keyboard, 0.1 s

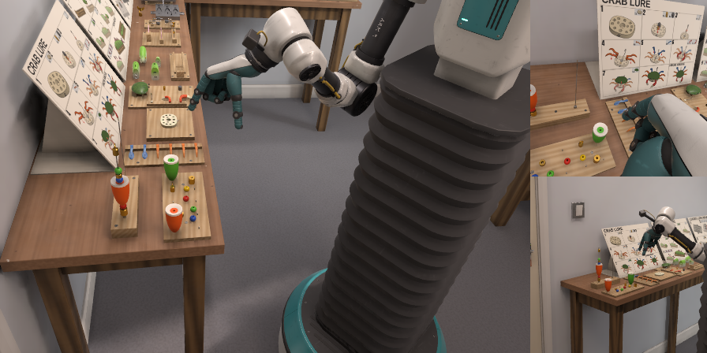R -57 485 801, -17 93 -32, -87 2 50, 72, tips 15 -12 123, 15 105 124, 6 44 75, -10 40 66, -21 39 59. Base. Camera 691, 6 62 78, 100 -10 0

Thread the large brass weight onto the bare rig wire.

> d1 r1 w6 e2 x1
